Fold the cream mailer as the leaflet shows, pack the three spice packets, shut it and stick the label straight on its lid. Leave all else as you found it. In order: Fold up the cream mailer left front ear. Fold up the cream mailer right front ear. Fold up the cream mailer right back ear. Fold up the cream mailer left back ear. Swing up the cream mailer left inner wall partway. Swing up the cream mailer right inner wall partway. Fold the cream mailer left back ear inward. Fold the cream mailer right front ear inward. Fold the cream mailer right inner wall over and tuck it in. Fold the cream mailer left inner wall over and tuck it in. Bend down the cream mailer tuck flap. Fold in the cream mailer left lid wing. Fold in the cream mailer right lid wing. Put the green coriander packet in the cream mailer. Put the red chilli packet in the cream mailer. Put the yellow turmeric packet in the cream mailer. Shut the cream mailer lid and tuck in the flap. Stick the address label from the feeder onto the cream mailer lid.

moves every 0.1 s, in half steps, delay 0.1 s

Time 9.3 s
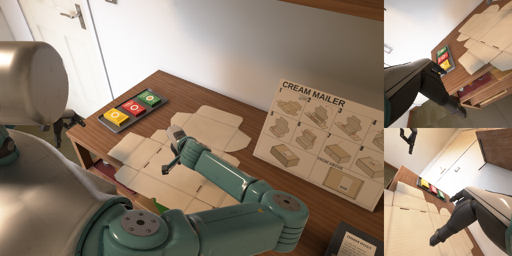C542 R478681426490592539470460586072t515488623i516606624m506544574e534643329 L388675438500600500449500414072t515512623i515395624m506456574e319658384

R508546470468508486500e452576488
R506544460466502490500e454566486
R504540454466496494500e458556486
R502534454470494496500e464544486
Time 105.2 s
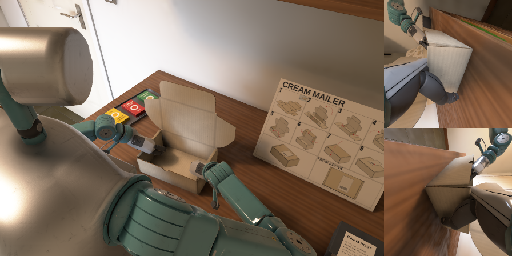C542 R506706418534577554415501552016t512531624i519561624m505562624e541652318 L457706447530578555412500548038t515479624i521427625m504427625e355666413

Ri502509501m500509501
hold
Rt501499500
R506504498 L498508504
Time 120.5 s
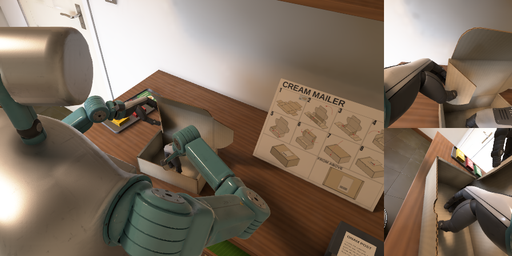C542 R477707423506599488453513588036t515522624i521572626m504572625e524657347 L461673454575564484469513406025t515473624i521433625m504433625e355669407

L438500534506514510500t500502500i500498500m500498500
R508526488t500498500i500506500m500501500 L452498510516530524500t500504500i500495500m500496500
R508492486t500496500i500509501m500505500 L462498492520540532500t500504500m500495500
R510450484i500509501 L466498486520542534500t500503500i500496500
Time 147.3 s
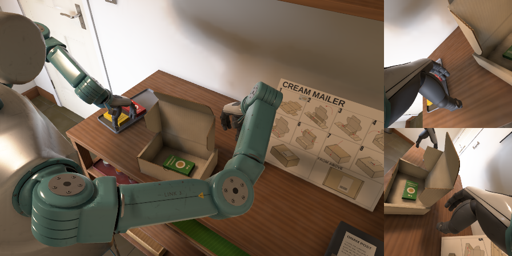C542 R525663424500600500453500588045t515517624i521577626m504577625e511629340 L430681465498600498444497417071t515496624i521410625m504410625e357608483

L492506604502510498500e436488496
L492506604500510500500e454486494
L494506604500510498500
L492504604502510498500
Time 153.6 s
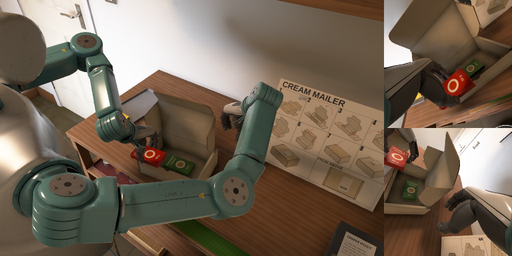C542 R525663423500600500453500588045t515517624i521577626m504577625e511629340 L457679418500600500455500411054t514487625i521419625m504418625e416608458

hold
L506502504
L536510518
L570518532
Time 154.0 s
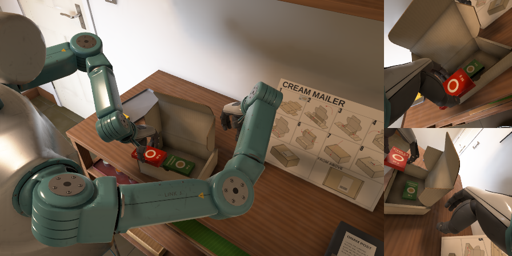C542 R525663423500600500453500588045t515517624i521577626m504577625e511629340 L460680420500600500455500411054t514487625i521419625m504418625e416609458

L588526538e512508486
L586536536e516514480
L570556530e516532476
L550572522e508554480
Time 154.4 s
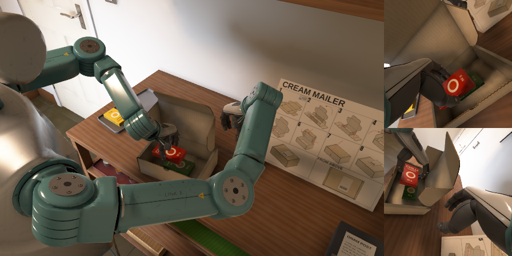C542 R525663423500600500453500588045t515517624i521577626m504577625e511629340 L477688427499600500455500410054t514487625i521419625m504418625e419613454

L526568510e500564486
L508552502t501492499e496552492
L500534500e494534496
L498522500e494524498
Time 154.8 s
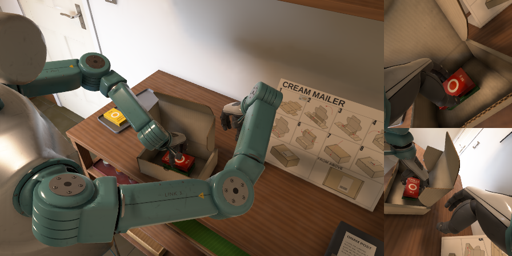C542 R525663424500600500453500588045t515517624i521577626m504577625e511629340 L480700429500600500455500411054t514487625i521419625m504418625e418623451

L500510500
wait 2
Lt501494500i500504500m500502500
Lt500498500i500501500m500501500
Lt500501500i500499500m500499500
L500502500t500501500i500499500
Lt500502500i500498500m500498500
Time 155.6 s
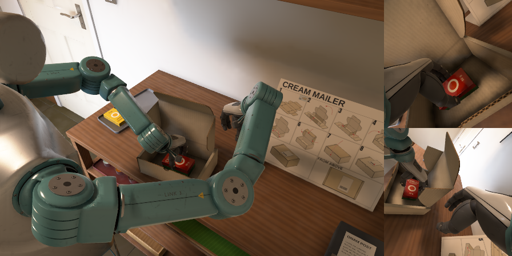C542 R525663424500600500453500588045t515517624i521577626m504577625e511629340 L480701429500600500455500411057t514489624i521418625m504417625e418625451

Lt500502500i500497500m500497500
L500500500t500506500i500494500m500494500
Lt501506500
hold
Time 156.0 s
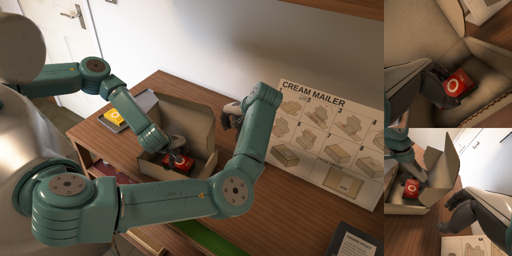C542 R525663424500600500453500588045t515517624i521577626m504577625e511629340 L480701429500600500455500411067t514494625i521412625m504412625e418625451

hold
L500496500i500499500
L500482500
L498464500
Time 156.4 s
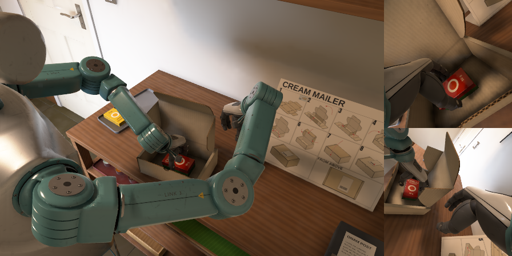C542 R525663424500600500453500588045t515517624i521577626m504577625e511629340 L480700429500600500455500411070t515496624i521411625m504411625e418625451

L486438494
L468418486
L442426476e486456528
L422448466e486468524
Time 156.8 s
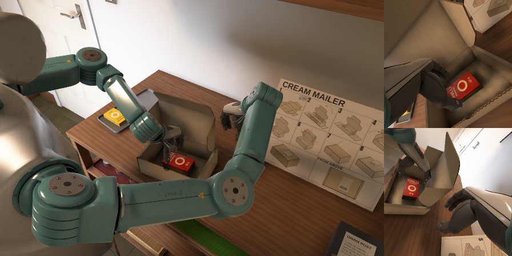C542 R525663424500600500453500588045t515517624i521577626m504577625e511629340 L473685426501600500455500411070t515496624i521411625m504411625e416617456

L410464460e486484518
L404474464t500501500i500499500m500499500e486496516
L400486488e472498530
L400496518e456500540
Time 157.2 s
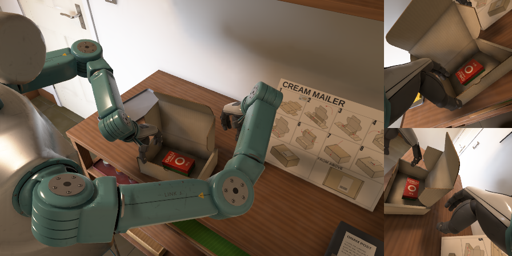C542 R525664423500600500453500588045t515517624i521577626m504577625e511629340 L454679420501600500455501411071t515496624i521410625m504410625e412615461

L402500538500496508500e454480542
L408502546502494516500e462450536
L424502562502492526500e458438534
L440504578498492530500e436450544
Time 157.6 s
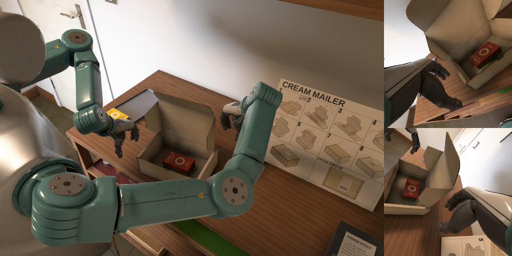C542 R525663423500600500453500588045t515517624i521577626m504577625e511629340 L435679430492600501458498409071t515496624i521410625m504410625e403607469

L452508592492500524500e406470552
L462508600488506512500e376486558
L466506604486512502500e356492550
L466506604486514494500
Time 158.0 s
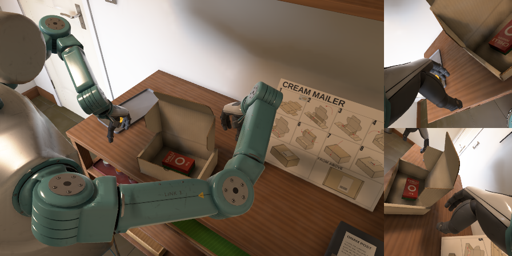C542 R525664424500600500453500588045t515517624i521577626m504577625e511629340 L426681450481598494456486411071t515496624i521410625m504410625e378602481

L466506602492516484500
L464506600500516478500
L464506598510514476500
L464506598516512478500
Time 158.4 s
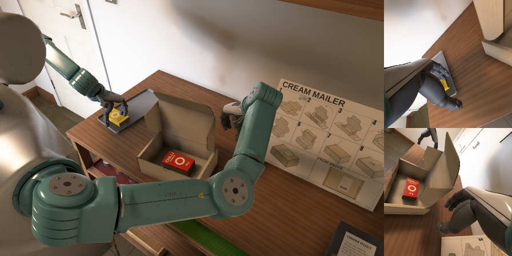C542 R525663424500600500453500588045t515517624i521577626m504577625e511629340 L419682471494600494445491417071t515496624i521410625m504410625e346604482

L464508598512510486500
L466508600506508494500
L468508602502508498500
L472506594502508500500
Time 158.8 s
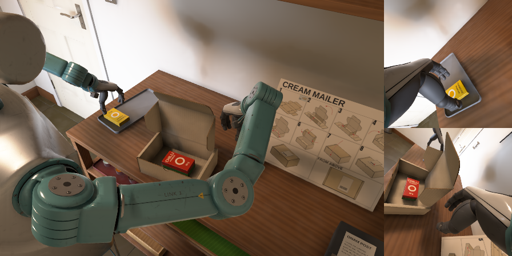C542 R525663423500600500453500588045t515517624i521577626m504577625e511629340 L412684492500600500439500421071t515496624i521410625m504410625e329607477

L482502560
hold
L500500502500500500500
hold
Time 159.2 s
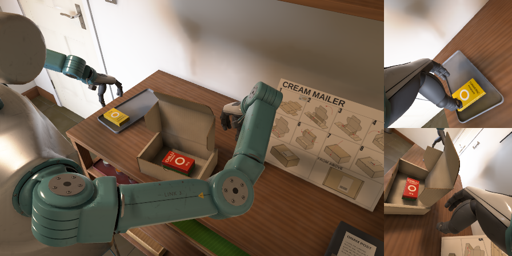C542 R525663423500600500453500588045t515517624i521577626m504577625e511629340 L410684500500600500437500422071t515496624i521410625m504410625e327607476

L500500500
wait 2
L500526500t500499500i500501500
L500554500
L500568500
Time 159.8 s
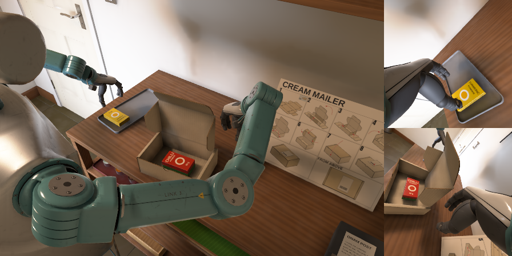C542 R525663423500600500453500588045t515517624i521577626m504577625e511629340 L410687500500600500437500422071t515496624i521410625m504410625e329608477

L502566500500498500500
L500560500
L500550500
L500536500
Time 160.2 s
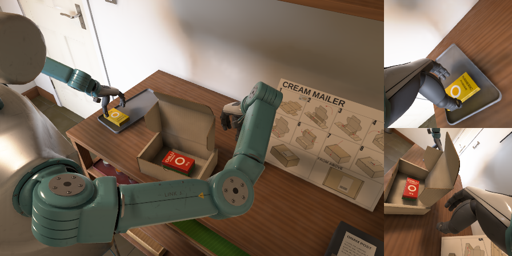C542 R525663424500600500453500588045t515517624i521577626m504577625e511629340 L410701500500600500438500422070t515496624i521411625m504410625e334613479

L500524498
L500512500
L500504500
hold
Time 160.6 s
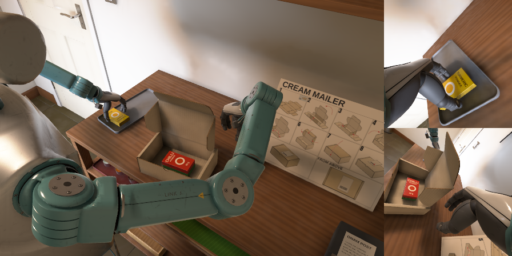C542 R525663424500600500453500588045t515517624i521577626m504577625e511629340 L410705500500600500438500422070t515496624i521411625m504410625e335614479

Lt500498500i500503500m500503500
Lt500492500i500509500m500508500
Lt500488500i500512500m500512500
Lt500494500i500501500m500507500
Li500502500m501500500
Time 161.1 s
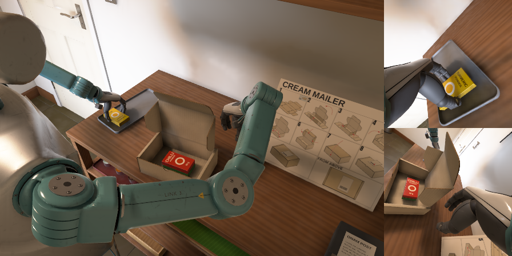C542 R525663424500600500453500588045t515517624i521577626m504577625e511629340 L410705500500600500438500422055t515489625i521419625m504419625e335614479

Lt500493500i500504500m500500499
hold
Lt500492499i500505499m500503499
Li500506499m500504500
Lt501493499
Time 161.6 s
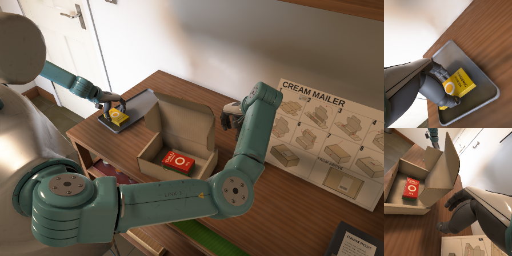C542 R525663424500600500453500588045t515517624i521577626m504577625e511629340 L410705500500600500438500422054t515488625i521419625m504418625e335614479

hold
hold
L500488500
L500472498
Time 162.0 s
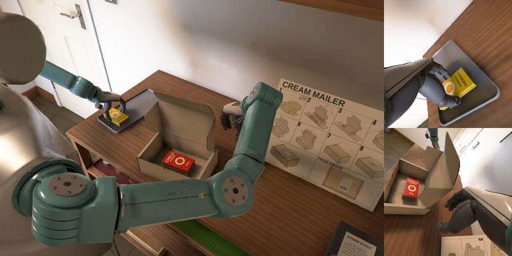C542 R525663424500600500453500588045t515517624i521577626m504577625e511629340 L410705500500600500438500422054t515488624i521420625m504419625e335614479

L504444490
L508424476500498500500
L516434448500496500500
L526458420500494500500
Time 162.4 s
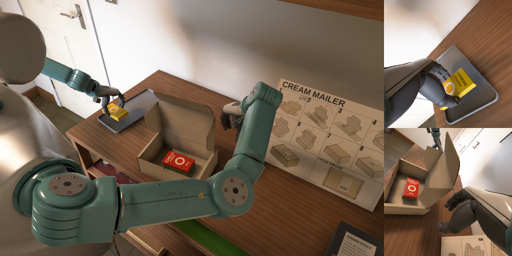C542 R525663424500600500453500588045t515517624i521577626m504577625e511629340 L411693496500600500439500421054t515488624i521420625m504419625e331610478

L530474406500492500500
L532480402498492502500
L532484402492492508500e578500520
L534484404488490516500e600492522
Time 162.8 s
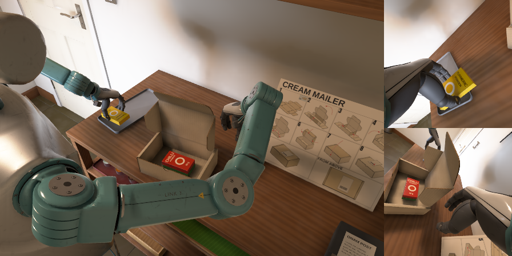C542 R525663424500600500453500588045t515517624i521577626m504577625e511629341 L416688479500600500442500418054t515488624i521420625m504419625e337611480

L536484404488486524500e628492516
L536484404494484526500e644494506
L534484402504484520500
L532484400510486510500
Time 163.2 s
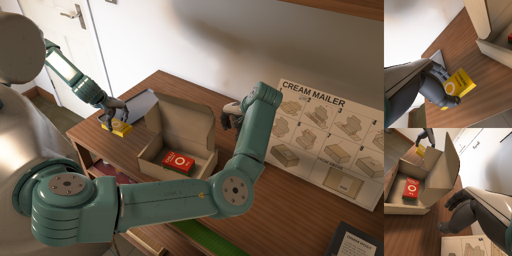C542 R525664424500600500453500588045t515517624i521577626m504577625e511629340 L424684456484598493453486413054t515488624i521420625m504419625e370610482

L532484398512488504500e644506460
L534482402512492498500e644478444
L542484408508498484500e626456438
L552488416504504474500e598464442
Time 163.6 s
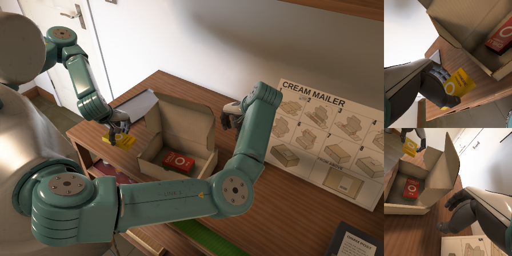C542 R525663424500600500453500588045t515517624i521577626m504577625e511629341 L431680436484599500460494409054t515488624i521420625m504419625e399607472

L568494432498508476500e572486446
L584498448496506482500e552502458
L594500460498504490500e546504460
L590500468
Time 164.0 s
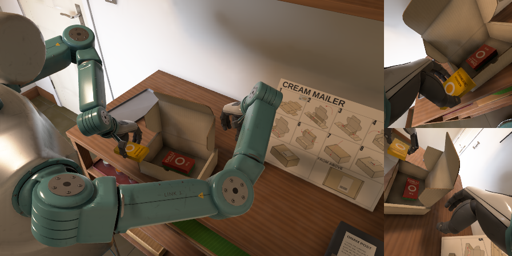C542 R525663424500600500453500588045t515517624i521577626m504577625e511629341 L447679422499600500456500410054t515488624i521420625m504419625e413606461

L558500480
L520500492498500498500
hold
hold
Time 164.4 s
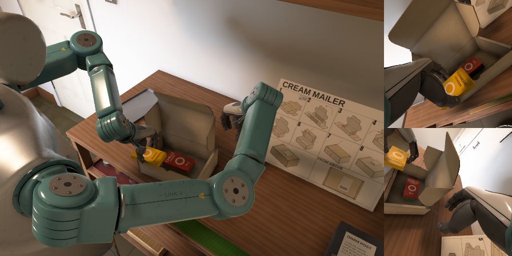C542 R526664423500600500453500588045t515517624i521577626m504577625e511629340 L457679418499600500455500411054t515488624i521420625m504419625e416607457

hold
L536508516
L570518532
L586524538e512508486
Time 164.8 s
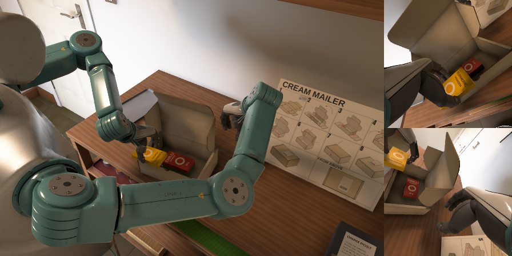C542 R525663423500600500453500588045t515517624i521577626m504577625e511629340 L459680420500600500455500411054t515488624i521420625m504419625e416607457

L584530536
L572546532
L554562526
L530552514e504550486
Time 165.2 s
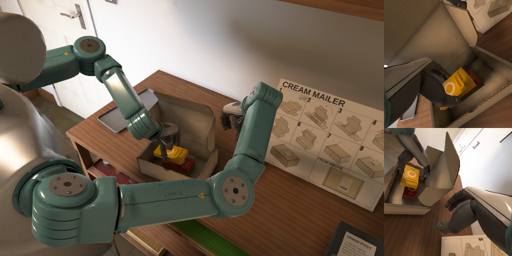C542 R525663423500600500453500588045t515517624i521577626m504577625e511629340 L477689428499600500455499411054t515488624i521420625m504419625e419614453

L512532504e498540494
L502520500
L500516500
L498510500
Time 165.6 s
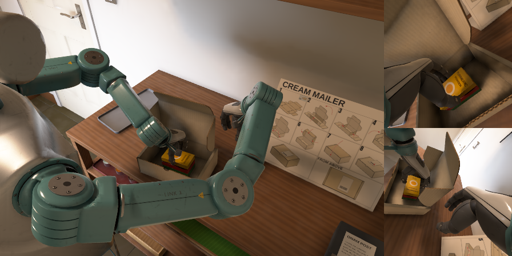C542 R525663424500600500453500588045t515517624i521577626m504577625e511629340 L480695429500600500455500411054t515488624i521420625m504419625e419619452

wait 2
L500500500
hold
Lt500496500i500502500m500501500
Lt499500500i500500501m500501500
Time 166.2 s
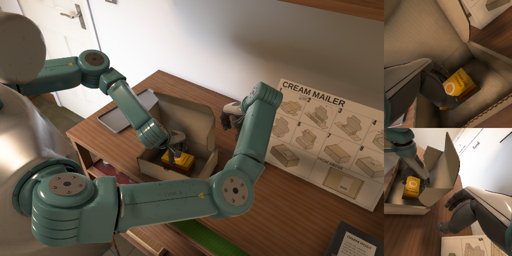C542 R525663424500600500453500588045t515517624i521577626m504577625e511629340 L480696429500600500455500411056t515490624i521419625m504418625e419620452

Lt500501500i500499500m500499500
Lt500502500i500499500m500498500
Lt500502500i500498500m500497500
Lt500503500i500497500m500497500
Lt500506500i500493500m500494500
Lt500505500
Lt500503500
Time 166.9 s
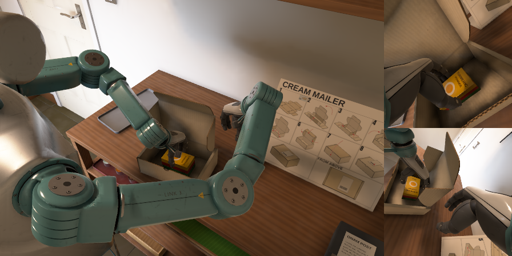C542 R525663424500600500453500588045t515517624i521577626m504577625e511629340 L480696429500600500455500411068t515495624i521412625m504412625e419620452

hold
L500492500
L500476500
L490456496
L468438486
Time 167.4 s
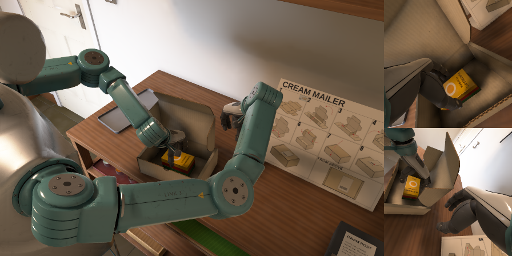C542 R525663424500600500453500588045t515517624i521577626m504577625e511629340 L480693429500600500455500411070t515496624i521411625m504411625e418617453

L446440476
L428456468e488472518
L418470464e490480514
L416476464e492486510
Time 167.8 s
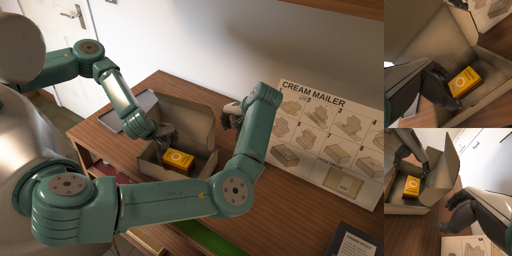C542 R525663424500600500453500588045t515517624i521577626m504577625e511629340 L470683424501600500455500411070t515496624i521411625m504411625e416612457

L412482480500504502500t500494500i500506500m500506500
L404486508500514502500t500488500i500511500m500511500
L402490532500520512500t500495500i500503500m500501500
L408488546500518530500t501484498i499509499m500505499
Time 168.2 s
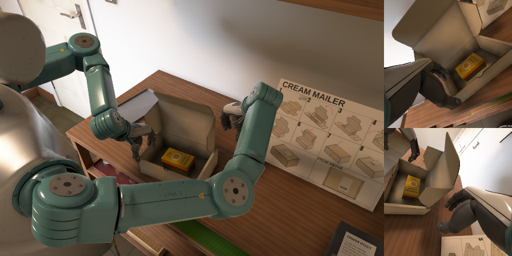C542 R526663423500600500453500588045t515517624i521577626m504577625e511629340 L451679421501600500451500413059t515491624i521417625m504417625e411610462

L430486550498518534500t500498500i500504500m500504500e438462544
L460484548490524526500t500498500i500504500
L478484546484528518500t500497500i500503500m500501500
L484482546482530516500t501483497i500511498m500504499
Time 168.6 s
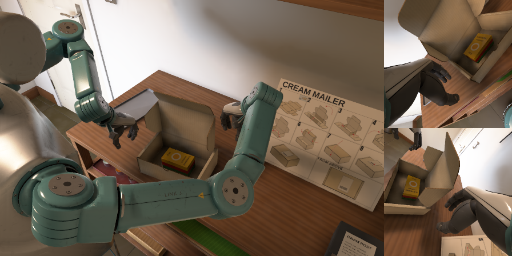C542 R526663423500600500453500588045t515517624i521577626m504577625e511629340 L435675432480598497437485423046t515483624i521423625m504422625e392602475

L490482546484532508500t500497500i500503500m500502500
L498482546486534494500t499506501i500496501m500501501
L502480546488534486500
L502480546488534484500m500499500
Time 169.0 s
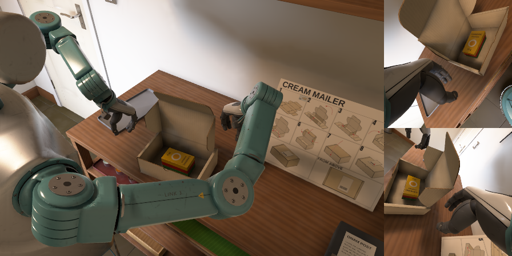C542 R526664423500600500453500588045t515517624i521577626m504577625e511629340 L434671441477597492422477442040t515480624i521425625m504424626e372599482

L514478552496538476500
L534474566512542464500e414502504
L554474572516544466500
L570476568508542482500
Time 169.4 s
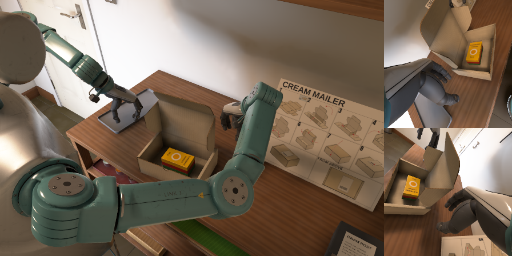C542 R525663424500600500453500588045t515517624i521577626m504577625e511629340 L438667451492600495407491464045t515483625i521423626m504423625e358600483

L562482552502532494500
L534490526
L508498506502506500500
hold
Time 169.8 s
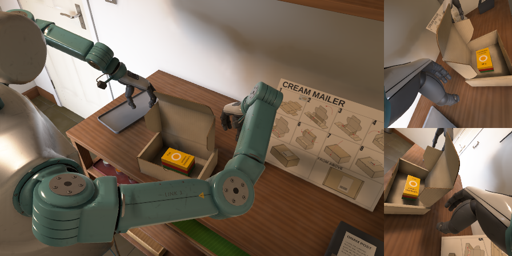C542 R526664424500600500453500588045t515517624i521577626m504577625e511629340 L449663462500600500401500485045t515483625i521423626m504423625e358598483

L500500500500500500500
hold
hold
L498500500
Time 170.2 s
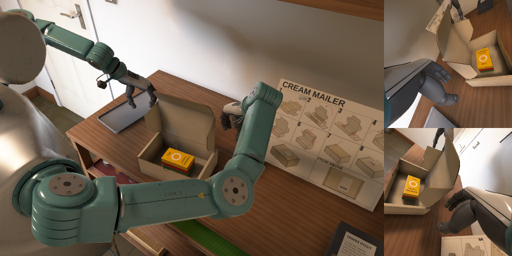C542 R525663424500600500453500588045t515517624i521577626m504577625e511629340 L449663462500600500401500486045t515483625i521423626m504423625e358598483

R498500502 L498500502 B499498501
R498500504 L500500504 B499496502
R498500504 L500500506 B499495502
R498500506500502500500 L500500508500502500500 B498495502
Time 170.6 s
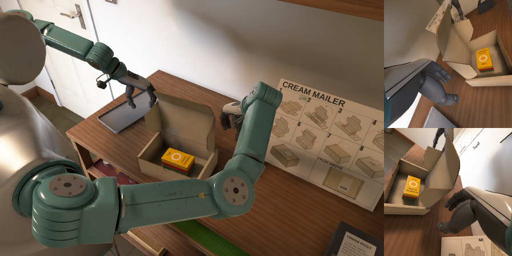C542 R525663423500600500453500588045t515517624i521577626m504577625e512629340 L449663462500600500401500485045t515483625i521423626m504423625e358598481

R498500508 L498500512 B498494503
R496500508500502500500 L496500514 B498492504
R496500508 L498500514500502500500 B497491504
R496500510500502500500 L500500514 B497490504
